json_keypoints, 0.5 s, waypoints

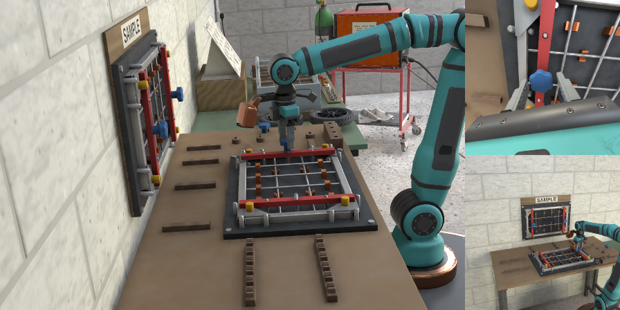R 462 67 88, 0 -1 -100, -40 92 -1, 54. Camera 380 1728 663, 14 -93 -34, -99 -12 -8
{"arm": {"points": [462.2, 67.9, 207.6, 477.4, 33.2, 87.8, 447.4, 101.3, 87.4]}}

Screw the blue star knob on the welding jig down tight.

{"arm": {"points": [460.9, 66.3, 207.6, 497.9, 68.7, 87.6, 423.7, 64.0, 87.7]}}
